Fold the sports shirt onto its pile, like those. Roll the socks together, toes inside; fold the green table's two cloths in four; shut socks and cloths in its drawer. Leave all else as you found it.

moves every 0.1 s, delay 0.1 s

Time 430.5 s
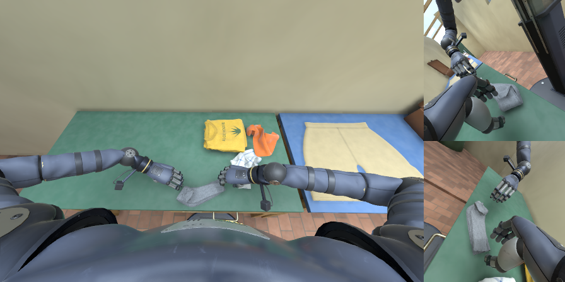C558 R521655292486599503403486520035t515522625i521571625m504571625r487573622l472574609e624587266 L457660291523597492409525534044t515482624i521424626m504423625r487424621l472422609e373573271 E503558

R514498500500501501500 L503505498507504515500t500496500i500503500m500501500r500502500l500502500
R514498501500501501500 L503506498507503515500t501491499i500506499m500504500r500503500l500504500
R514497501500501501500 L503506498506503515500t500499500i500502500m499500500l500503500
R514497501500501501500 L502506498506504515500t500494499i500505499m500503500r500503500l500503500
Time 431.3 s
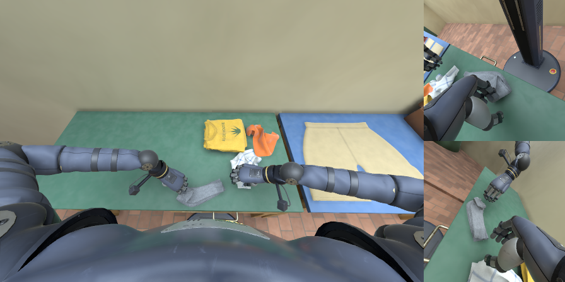C558 R532653292483598504404483522035t515522625i521571625m504571625r487573622l472574609e631576260 L458665290480597511413477544029t515474624i521432625m504429625r487430621l472428609e380575283 E503558

R512500501500502501500 L500505500t500504501i500498500
R512501501500502501500 L501506499500500500500
R511500501 L502505499
R512500501500501501500 L502505499
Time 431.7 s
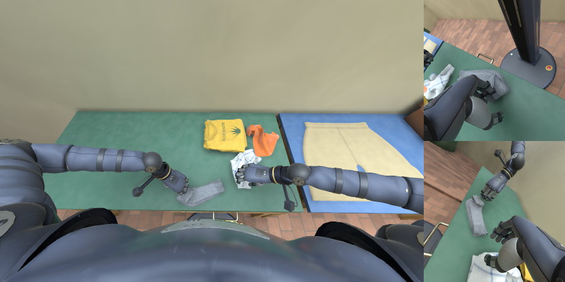C558 R538653293482598505405481525035t515522625i521571625m504571625r487573622l472574609e633572258 L458667290477597512414474544028t515474624i521432625m504430625r487430621l472428609e382576285 E503558

R512500501501502501500 L501505499
R511500501501502501500e503490498 L502505499
R506500500500501501500e502493500 L506502497
L511499494
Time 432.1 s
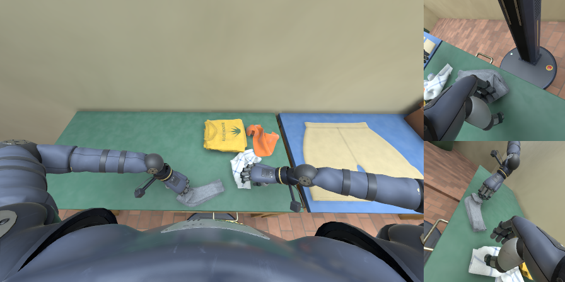C558 R542653293480598506406479527035t515522625i521571625m504571625r487573622l472574609e635568256 L459669290477597512414474544030t515475625i521431625m504430625r487430621l472428609e383577286 E503558

L514497492
L514497492
L513498493
L513497493
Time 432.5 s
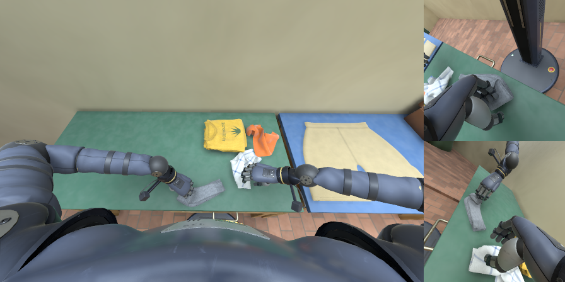C558 R543653293480598506406479527035t515522625i521571625m504571625r487573622l472574609e635568256 L464669287477597512414474544030t515475625i521431625m504430625r487430621l472428609e385580287 E503558

L512497494
L512497494
L512498494
L512498493
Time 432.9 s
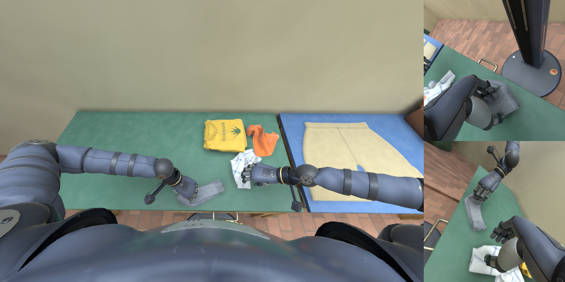C558 R543653293480598506406479527035t515522625i521571625m504571625r487573622l472574609e635568256 L469667284477597512414474544030t515475625i521431625m504430625r487430621l472428609e388583289 E503558

L512500494
L511503495
L510505495
L510505494
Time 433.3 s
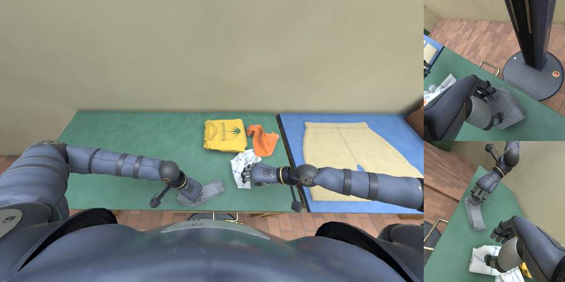C558 R543653293480598506406479527035t515522625i521571625m504571625r487573622l472574609e635568256 L474668282477597512414474544030t515475625i521431625m504430625r487430621l472428609e392586291 E503558

L511505494
L510503495
L505494497498500496500
L500485500496500492500
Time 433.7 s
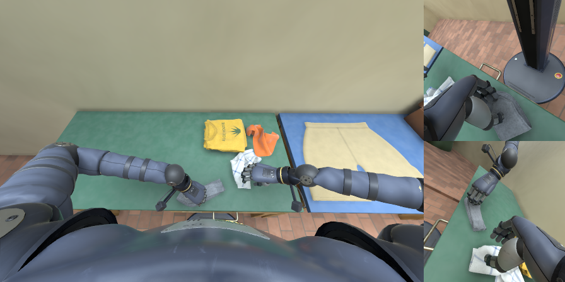C558 R543653293480598506406479527035t515522625i521571625m504571625r487573622l472574609e635568256 L479669280477597512414474544030t515475625i521431625m504430625r487430621l472428609e396590292 E503558

L497480501495500489500
L496481501494500489500t500501500i500499500m500499500r500499500l500499500
L489488506493500489500
L482495511493500488500t500503500i500497500m500498500r500498500l500498500
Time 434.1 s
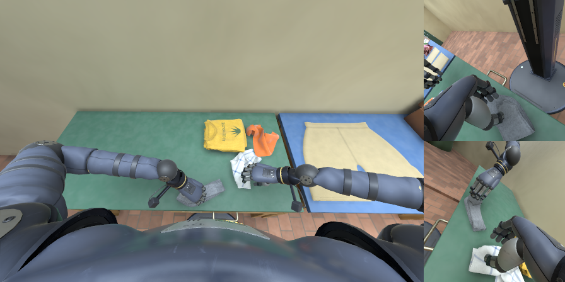C558 R543653293480598506406479527035t515522625i521571625m504571625r487573622l472574609e635568256 L479662279491599505412489545030t515476625i521431625m504430625r487430621l472428609e389584289 E503558

L477499514493500487500
L476501513493500487500t500503500i500497500m500498500r500498500l500498500
L476501514494500487500r500498500
L476500513494500487500t500502500i500498500m500498500r500497500l500497500
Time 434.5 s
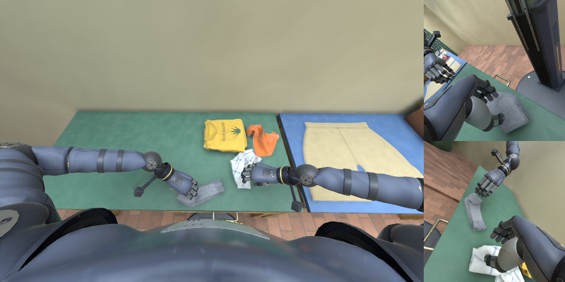C558 R543653293480598506406479527035t515522625i521571625m504571625r487573622l472574609e635568256 L471661284509599495412510546035t515478625i521428625m504428625r487428621l472426609e380577283 E503558

L477500513493500487500t500502500m500498500e491499485
L479500512493500487500e495501490
L487500508496500492500
L496500503499500497500
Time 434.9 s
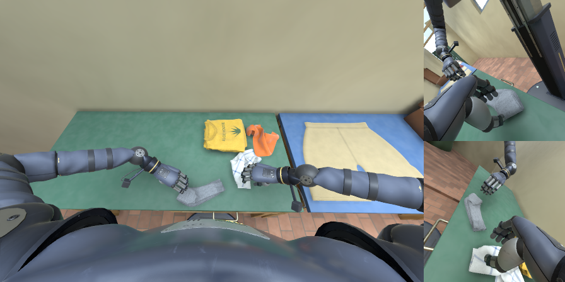C558 R543653293480598506406479527035t515522625i521571625m504571625r487573622l472574609e635568256 L461661289528595485415531543039t515480625i521426625m504426625r487425621l472423609e376576276 E503558

L500500500
hold
L501501499t500502500i500498500m500498500r500498500l500498500
L507503496502500504500
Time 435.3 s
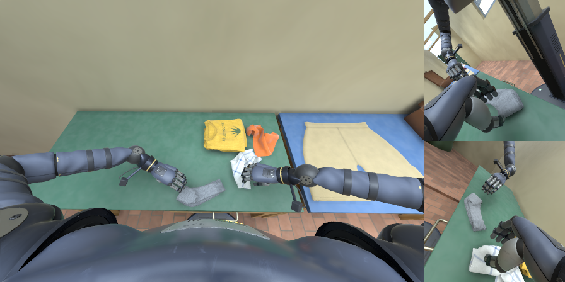C558 R543653293480598506406479527035t515522625i521571625m504571625r487573622l472574609e635568256 L460661290530594484416534543040t515481625i521426625m504426625r487425621l472423609e376577275 E503558

L513505493503500507500t500504500i500496500m500497500r500497500l500497500
L517506491504500508500m500497500r500497500l500497500
R501500500 L517506490504500508500t500504500i500497500m500497500r500497500l500497500
L517506490505500508500t500504500i500497500m500496500r500496500l500497500
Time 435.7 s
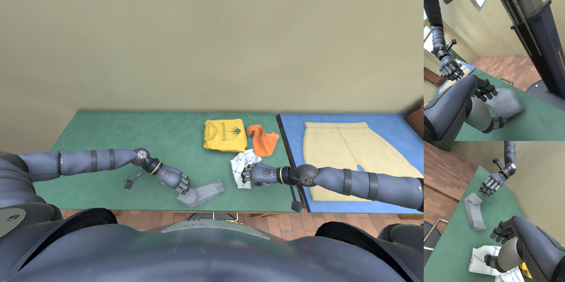C558 R543653293480598506406479527035t515522625i521571625m504571625r487573622l472574609e635568256 L465663287523597488414526544046t515484625i521422625m504423625r487422621l472420610e378577278 E503558

L516507491505500508500i500497500l500497500
L516507491504500508500t500504500i500496500m500496500r500496500l500496500
L516507491504500508500
L511508495503500506500e513502516
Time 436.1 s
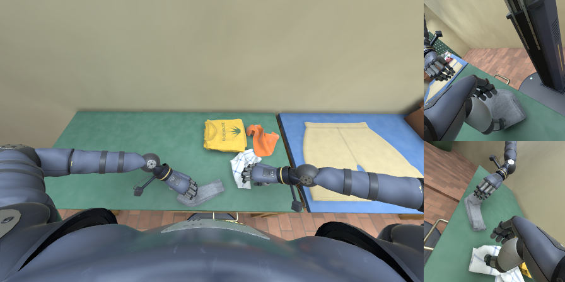C558 R543653294480598506406479527035t515522625i521571625m504571625r487573622l472574609e635568256 L471666284510599494412512545054t515488625i521419625m504418625r487418621l472416610e382579284 E503558

L504511498502500504500
L500512500502500503500
L499512499502500503500
L500511500
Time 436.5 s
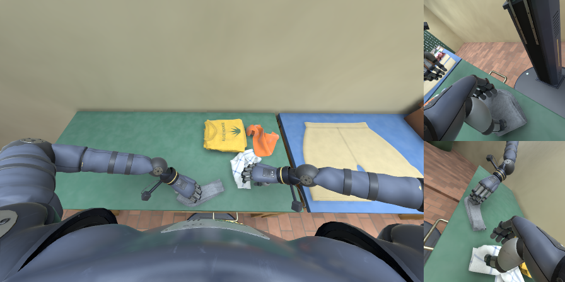C558 R543653293480598506406479527035t515522625i521571625m504571625r487573622l472574609e635568256 L473671282503600498411504546058t515490625i521417625m504417625r487416621l472414610e386580289 E503558

L500508500
L500504500
hold
hold
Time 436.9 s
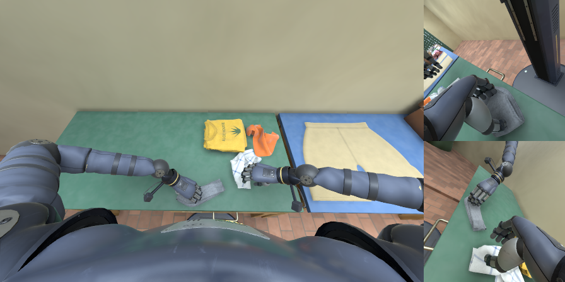C558 R543653293480598506406479527035t515522625i521571625m504571625r487573622l472574609e635568256 L473674283502600499411502546058t515490625i521417625m504417625r487416621l472414610e388582289 E503558

Lt500499500i500501500r500503500l501503500
Lt501492500i499504500m500502500r500506500l501507500
L499500500t501486499i499507500m500504500
Lt501481497i499510499m500505499r500505500
Lt501487498m500506499r500505500l500504500
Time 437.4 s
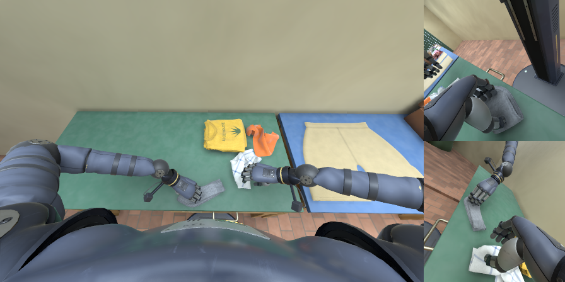C558 R543653293480598506406479527035t515522625i521571625m504571625r487573622l472574609e635568256 L473674282502600499411502546045t515481624i521422625m504419625r487422621l473421610e388582289 E503558

Lt500494499i500505500r500505500l500504500
Lt500502500i501500500m500502500r500502500l500502500
Lt499509502i501496501m500499501r500498500l500498500
Lt499512502i500494501m500498501r500495500l500495500
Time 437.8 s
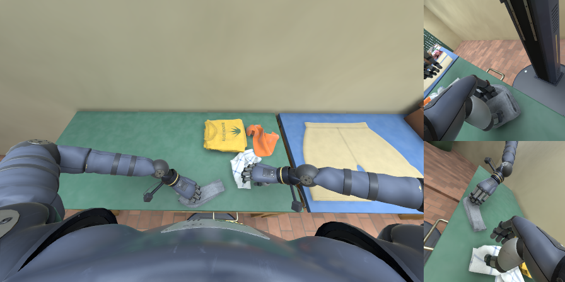C558 R543653293480598506406479527035t515522625i521571625m504571625r487573622l472574609e635568256 L473674282502600499411502546032t516473623i521428625m504424625r487426622l473424610e388582289 E503558

Lt499511502i500495501
Lt500506500i500497500m500499500
hold
hold
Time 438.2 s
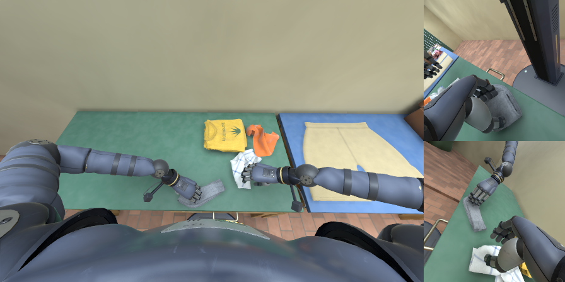C558 R543653293480598506406479527035t515522625i521571625m504571625r487573622l472574609e635568256 L473674282502600499411502546047t515484624i521422625m504422625r487421621l473419610e388582289 E503558

Lt500498500i500501500r500504500l500502500
L500500501t501492500i500504500m500502500r500506500l500506500
Lt501486498i500507499m500504499
Lt501483497i500509499m500505499
Lt500489498m500505499r500503500l500504500
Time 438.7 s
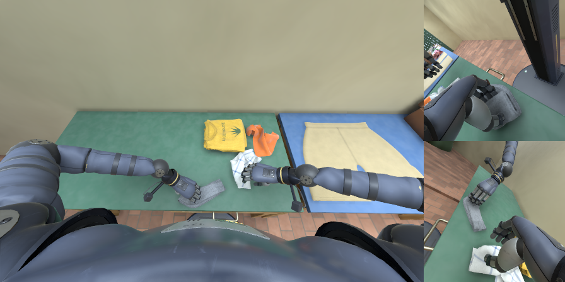C558 R543653293480598506406479527035t515522625i521571625m504571625r487573622l472574609e635568256 L473674283502600499411502546035t516475623i521427625m504424625r487427622l473425610e388582289 E503558

Lt500495499r500504500l500504500
L499500500t500501501m500503500r500505500l500505500
Lr500504500l500504500
Lt500503501r500503500
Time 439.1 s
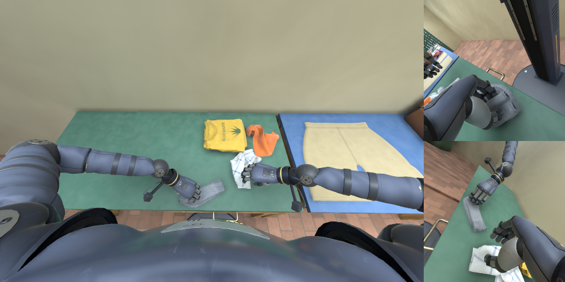C558 R543653293480598506406479527035t515522625i521571625m504571625r487573622l472574609e635568256 L473674283502600499411502546023t516468622i521432624m504429624r487431622l473429610e387582289 E503558

Lt500500501i500501500m500502500r500503500l500502500
L499500500t500494499i500504500m500503500
Lt501490497i500506499m500504499l500502500
Lt501488497i500507499m500505500r500502500l500503500
Li500506499r500502500
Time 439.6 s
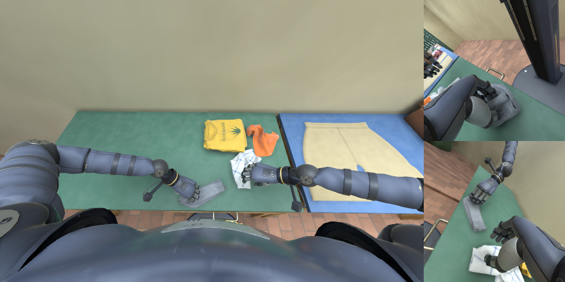C558 R543653293480598506406479527035t515522625i521571625m504571625r487573622l472574609e635568256 L473674283502600499411502546017t516465622i521435624m504432624r487435621l473432610e387582289 E503558

Lm500503500r500502500l500502500
L499500500t500494498i500505499m500504499r500503500l500503500
Lr500503500l500503500
L499500501t500494498i499505499r500503500
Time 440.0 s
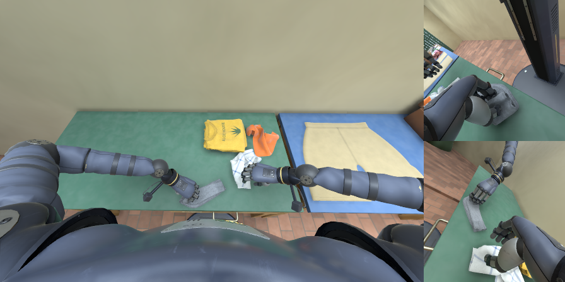C558 R543653293480598506406479527035t515522625i521571625m504571625r487573622l472574609e635568256 L473674283502600499411502546008t516460621i521438624m504436624r487437622l472435610e387582289 E503558

Lt500494498i499505499m500502500l500502500
Lm500502500
Lt500493498i500506499m500503500r500501500
Lr500502500l500501500
hold
L499500500t500491497i500507498m500503499r500502500l500502500
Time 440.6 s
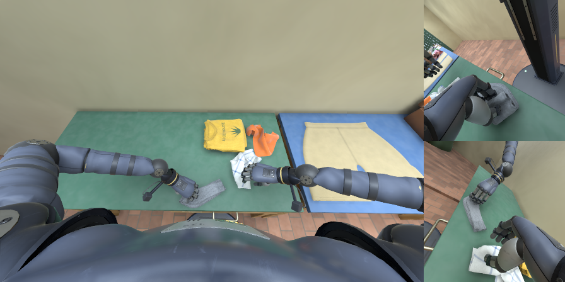C558 R543653293480598506406479527035t515522625i521571625m504571625r487573622l472574609e635568256 L472674283502600499411502546006t516460622i521439625m504439624r487441622l472439610e387582289 E503558

hold
Lm500504499
Li500508498r500501500l500501500
hold
Lt501490497r500501500
Lr500501500l500501500
hold
L499497500501500502500t500489496i499509497m500504499r500502500l500502500
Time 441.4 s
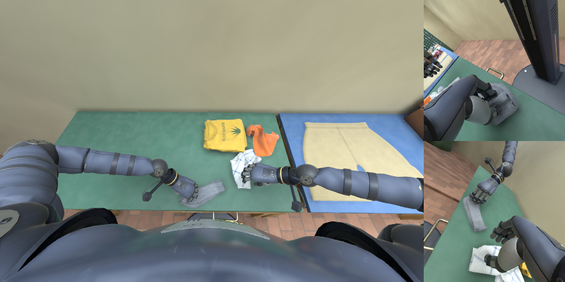C558 R543653293480598506406479527035t515522625i521571625m504571625r487573622l472574609e635568256 L472674283502600499411502546005t517459622i521440625m504440624r487443622l472441610e387582289 E503558

L498492501502500504500
L497488501503500506500
L497486501503500506500
L498487501504500508500m501504499
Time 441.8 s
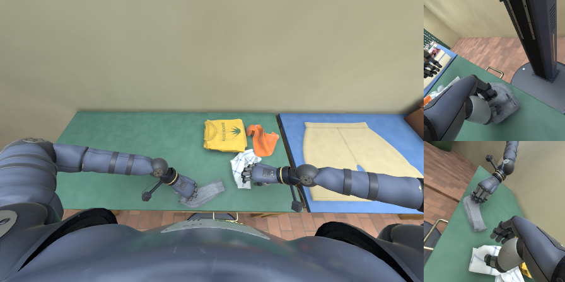C558 R543653293480598506406479527035t515522625i521571625m504571625r487573622l472574609e635568256 L471671284497600502411496546004t516459623i521440625m504441625r487445622l472443610e386580289 E503558

L499489501505500511500
L500491500506500513500
L501492500507500514500e514504513
L501494500506500511500t500488495e513503512
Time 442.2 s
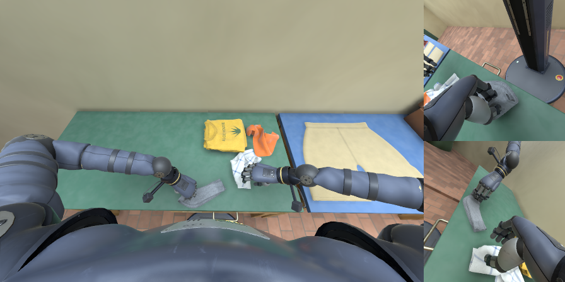C558 R543653294480598506406479527035t515522625i521571625m504571625r487573622l472574609e635568256 L470667284482598509413480545004t516460623i521440625m504441625r487445622l472443610e388579292 E503558

hold
L500499499
hold
hold
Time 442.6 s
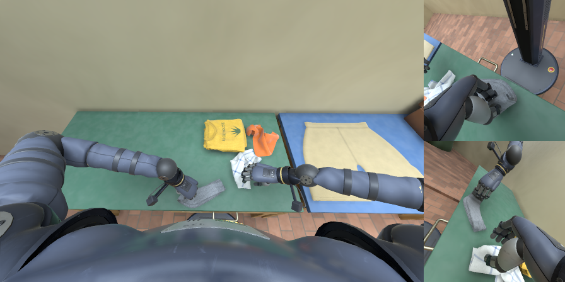C558 R543653293480598506406479527035t515522625i521571625m504571625r487573622l472574609e635568256 L470665284472595514415469543004t516460623i521440625m504441625r487445622l472443610e391580294 E503558

L500500500
hold
hold
hold
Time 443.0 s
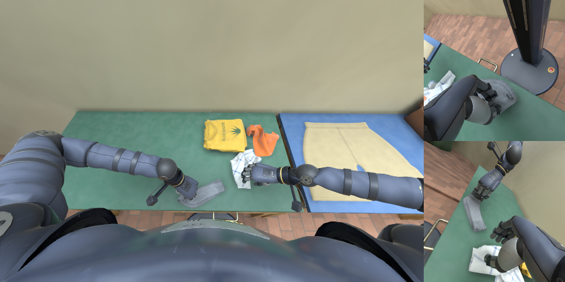C558 R543653293480598506406479527035t515522625i521571625m504571625r487573622l472574609e635568256 L470665284473595514415469543004t516460623i521440625m504441625r487445622l472443610e391580294 E503558

L502502499503500506500
L504504497506500512500
L506505497507500515500
L507505497508500515500
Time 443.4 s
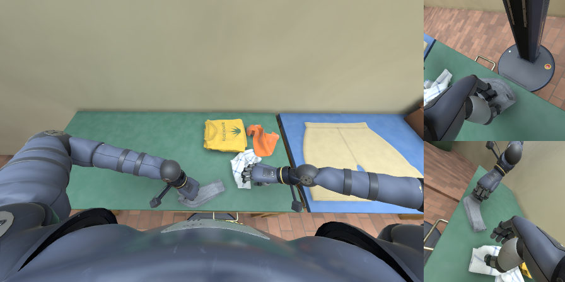C558 R543653294480598506406479527035t515522625i521571625m504571625r487573622l472574609e635568256 L471666284465592518418461542004t516460623i521440625m504441625r487445622l472443610e396583297 E503558

L508506496508500514500
L508507495507500513500
L508508495506500513500
L509507495506500512500
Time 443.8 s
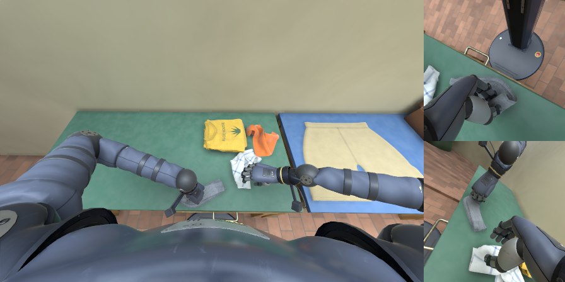C558 R543653293480598506406479527035t515522625i521571625m504571625r487573622l472574609e635568256 L473668283447580527429440536004t516460623i521440625m504441625r487445622l472443610e410590302 E503558

L510506496505500509500
L509505495503500506500
L508504495502501505500
L507503496502501504500
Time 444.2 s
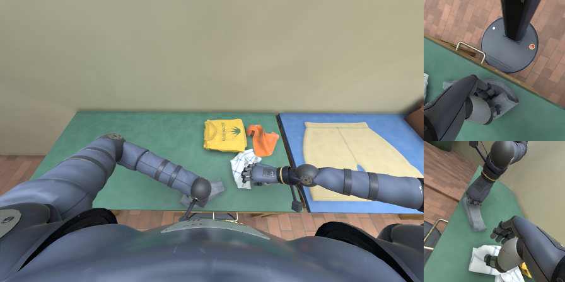C558 R543653293480598506406479527035t515522625i521571625m504571625r487573622l472574609e635568256 L476670281436570532438429532004t516460623i521440625m504442625r487445622l472443610e422596303 E503558

L505502497
hold
hold
hold
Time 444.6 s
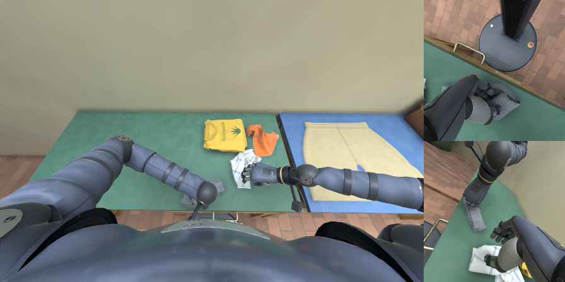C558 R543653293480598506406479527035t515522625i521571625m504571625r487573622l472574609e635568256 L478671280434567534441426531004t516460623i521441625m504442625r487445622l472443610e427598303 E503558

L501499499498500496500t500490497i500508498
L502499499496500492500t500498499i500503499m500500499r500496500l500496500
L502498499495500491500t499507501i500498500m500496500r500492500l500494500
L502498499495500491500t499509501i500496500l500494500
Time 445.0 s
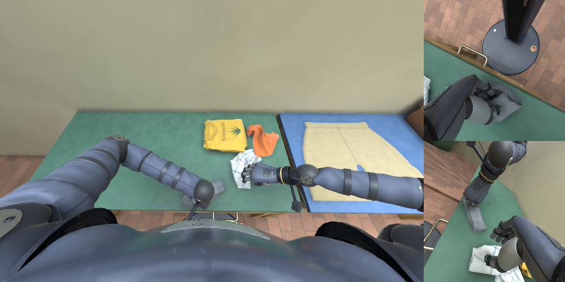C558 R543653293480598506406479527035t515522625i521571625m504571625r487573622l472574609e635568256 L479671280439573531435431534005t516461623i521441625m504441625r487443622l472441610e424598303 E503558

L503498499495500490500t499512501i500493500m500493500r500492500l501493500
L503499499495499490500t499508501m500496501r500496500l500494500
L502499498495499490500t500506500i500495500m500495500r500495500l500493500
L502498498495500490500t500504500i500497500m500496500r500496500l500495500e483493497
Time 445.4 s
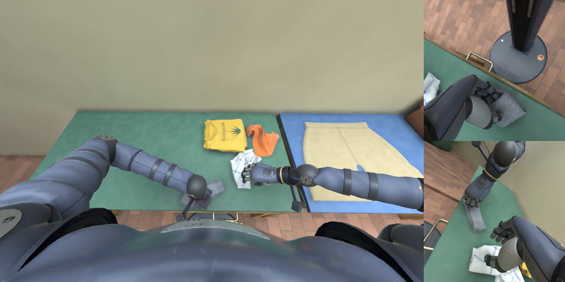C558 R543653293480598506406479527035t515522625i521571625m504571625r487573622l472574609e635568256 L481670279450583525426444538023t515472624i521434625m504434625r487435622l472433610e417595302 E503558

L502498499496500490500t500504500i500496500m500495500r500495500l500495500
L502499499495500490500r500496500l500496500
L503498498493500488500t500502500
L503497498493500486500t500502500i500498500m500498500r500498500l500498500
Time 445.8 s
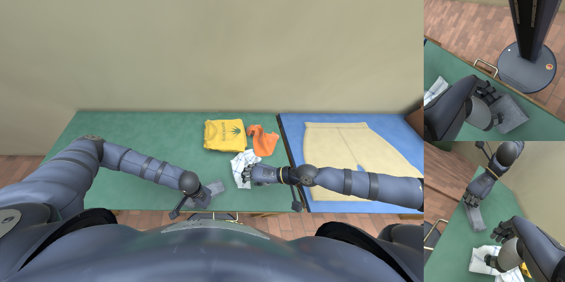C558 R543653293480598506406479527035t515522625i521571625m504571625r487573622l472574609e635568256 L482670278463591519419459542031t515476624i521430625m504430625r487429622l472427610e409593300 E503558

L503497499492500485500
L502496499492500484500
L499490501492500485500
L495484502493500486500
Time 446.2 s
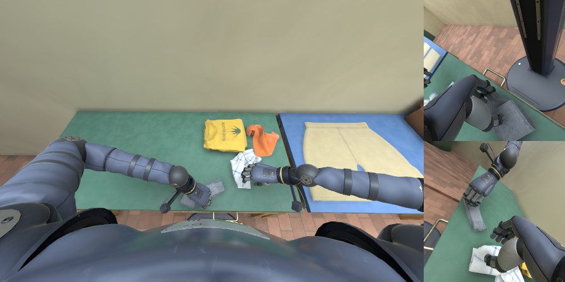C558 R543653293480598506406479527035t515522625i521571625m504571625r487573622l472574609e635568256 L484668277485599508412483545035t515478624i521428625m504428625r487428622l472426610e400589296 E503558

L494481503493500486500
L492482504493500487500t500502500i500499500m500499500r500499500l500498500
L486488508494499489500
L479495511495498490500t500503500i500498500m500498500r500497500l500498499
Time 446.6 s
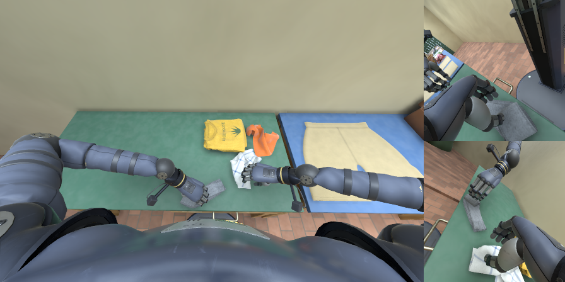C558 R543653294480598506406479527035t515522625i521571625m504571625r487573622l472574609e635568256 L482661278504600498411505546036t515479624i521428625m504427625r487427622l472425610e390580293 E503558

L476498513495497491500
L475498513496497491500t501502500i500497500m500497500r500497500l500498500e480492477
L475498513496498491500m500498500e483495477
L476498513496498491500t500502500i500497500m500498500r500498500l500497500e486498478
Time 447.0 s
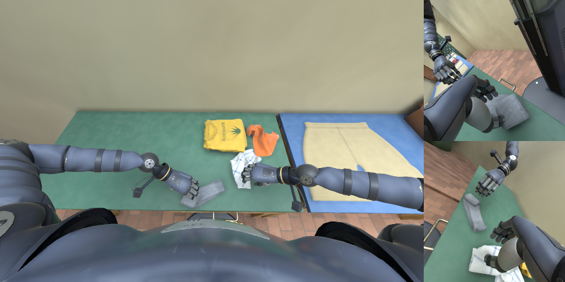C558 R543653294480598506406479527035t515522625i521571625m504571625r487573622l472574609e635568256 L472660283518598492411520541041t515481624i521425625m504425625r487424622l472423609e380575284 E503558

L476498513496498491500t500502500
L477498512496498491500m500499500
L486498508
L496499503499500498500
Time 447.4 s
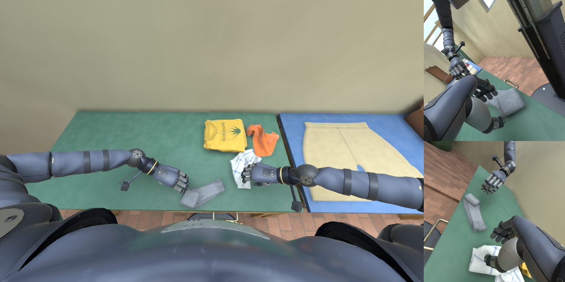C558 R543653293480598506406479527035t515522625i521571625m504571625r487573622l472574609e635568256 L463659288531594487413534537044t515483624i521423625m504424625r487423622l472421609e375574275 E503558

L500500500
hold
L501501499
L504506497500501501500
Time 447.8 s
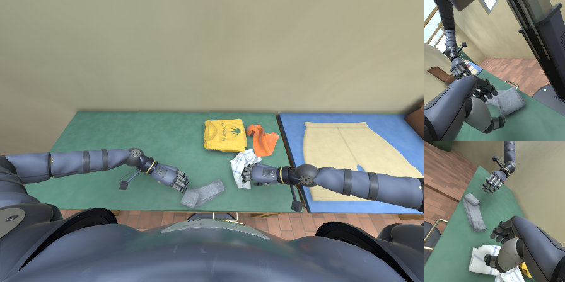C558 R543653293480598506406479527035t515522625i521571625m504571625r487573622l472574609e635568256 L463658289531594487414534537045t515483624i521423625m504423625r487423622l472420609e374574275 E503558

L507512495501502501500t500501500
L509515494501503501500
L510516493501503502500
L510516493500503502500
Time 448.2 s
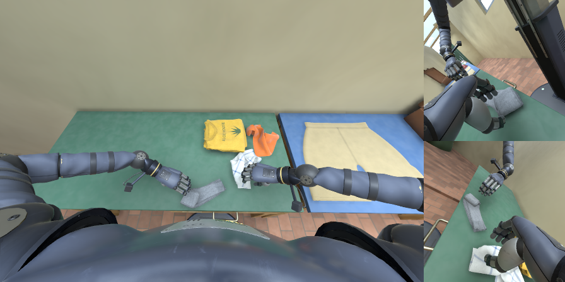C558 R543653293480598506406479527035t515522625i521571625m504571625r487573622l472574609e635568256 L466664287530595486414533540045t515483624i521423625m504423625r487423622l472420609e377577277 E503558

L508515494500503501500
L505513496501502501500e508507507
L503511498e506505505
L501511500e505506503
